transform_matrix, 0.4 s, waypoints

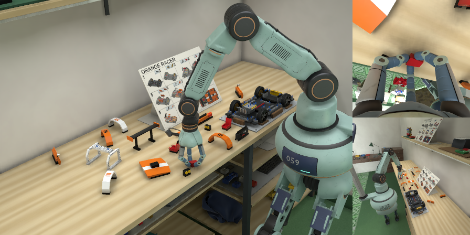R 313 -317 19, 0 0 -100, -98 18 0, 18, tips 0 -14 144, 16 7 145, -18 8 145. Base. Camera 1341 630 928, -63 -63 -45, -68 73 -5
matrix: -0.185 -0.983 0.001 0.313 -0.983 0.185 0.001 -0.317 -0.002 -0.001 -1.000 0.019; gripper: 0.018; thumb: 0.000 -0.014 0.144; index: 0.016 0.007 0.145; middle: -0.018 0.008 0.145
base: 0.000 0.000 0.000

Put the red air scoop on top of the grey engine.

matrix: -0.185 -0.983 0.001 0.312 -0.983 0.185 0.001 -0.317 -0.002 -0.001 -1.000 0.042; gripper: 0.003; thumb: 0.000 -0.008 0.141; index: 0.002 0.001 0.138; middle: -0.003 0.002 0.138
